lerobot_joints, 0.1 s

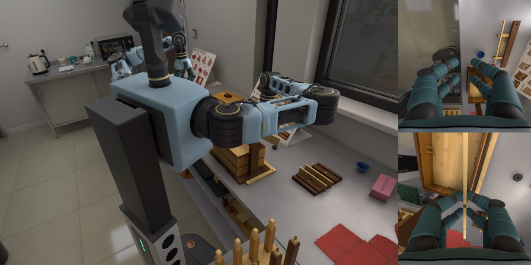R joints 90 36 -95 94 100 -90 65, 447 -126 201, -21 2 -98, 97 -13 -21, 0, tips 18 -7 130, 19 8 131, -19 8 131, -19 -8 130. L joints 104 71 -85 114 -78 105 25, 411 299 343, 0 0 -100, 94 -34 0, 20, tips 19 18 131, 19 -18 131, -19 -18 131, -19 18 131. Torso joints 782. Base. Camera -314 -538 753, 58 61 -54, 69 -72 -9
{"right_j1.pos": 89.8, "right_j2.pos": 35.8, "right_j3.pos": -95.4, "right_j4.pos": 94.3, "right_j5.pos": 100.3, "right_j6.pos": -90.0, "right_j7.pos": 65.4, "right_grip.pos": 0, "right_thumb_x.pos": 18.5, "right_thumb_y.pos": -7.1, "right_thumb_z.pos": 129.6, "right_index_x.pos": 18.6, "right_index_y.pos": 8.1, "right_index_z.pos": 130.6, "right_middle_x.pos": -18.6, "right_middle_y.pos": 7.6, "right_middle_z.pos": 130.5, "right_ring_x.pos": -18.6, "right_ring_y.pos": -7.6, "right_ring_z.pos": 130.4, "left_j1.pos": 104.5, "left_j2.pos": 71.0, "left_j3.pos": -85.2, "left_j4.pos": 114.4, "left_j5.pos": -78.0, "left_j6.pos": 104.6, "left_j7.pos": 25.2, "left_grip.pos": 18, "left_thumb_x.pos": 18.7, "left_thumb_y.pos": 18.0, "left_thumb_z.pos": 130.9, "left_index_x.pos": 18.6, "left_index_y.pos": -18.2, "left_index_z.pos": 130.9, "left_middle_x.pos": -18.6, "left_middle_y.pos": -18.2, "left_middle_z.pos": 130.7, "left_ring_x.pos": -18.6, "left_ring_y.pos": 17.8, "left_ring_z.pos": 131.1, "t1.pos": 781.7, "forward.pos": 0.0, "left.pos": 0.0, "turn_left.pos": 0.0}

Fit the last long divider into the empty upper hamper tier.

{"right_j1.pos": 86.8, "right_j2.pos": 23.7, "right_j3.pos": -94.4, "right_j4.pos": 90.7, "right_j5.pos": 102.4, "right_j6.pos": -89.7, "right_j7.pos": 70.7, "right_grip.pos": 0, "right_thumb_x.pos": 18.5, "right_thumb_y.pos": 16.9, "right_thumb_z.pos": 113.8, "right_index_x.pos": 18.6, "right_index_y.pos": -29.8, "right_index_z.pos": 101.0, "right_middle_x.pos": -18.6, "right_middle_y.pos": -28.7, "right_middle_z.pos": 101.1, "right_ring_x.pos": -18.6, "right_ring_y.pos": 29.3, "right_ring_z.pos": 101.0, "left_j1.pos": 104.5, "left_j2.pos": 71.1, "left_j3.pos": -85.2, "left_j4.pos": 114.5, "left_j5.pos": -77.9, "left_j6.pos": 104.6, "left_j7.pos": 25.2, "left_grip.pos": 18, "left_thumb_x.pos": 18.7, "left_thumb_y.pos": 18.0, "left_thumb_z.pos": 130.9, "left_index_x.pos": 18.6, "left_index_y.pos": -18.4, "left_index_z.pos": 131.3, "left_middle_x.pos": -18.6, "left_middle_y.pos": -18.2, "left_middle_z.pos": 130.8, "left_ring_x.pos": -18.6, "left_ring_y.pos": 18.4, "left_ring_z.pos": 131.2, "t1.pos": 781.6, "forward.pos": 0.0, "left.pos": -0.1, "turn_left.pos": 0.0}
